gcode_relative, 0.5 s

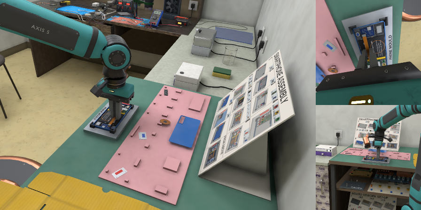R 448 284 33, 0 1 -100, -100 -2 0, 8. Camera 749 -311 523, -21 81 -55, 95 31 9

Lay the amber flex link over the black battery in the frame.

G91 G1 X0.4 Y-0.2 Z0.3 A0.0 B0.0 C0.0 S10.4
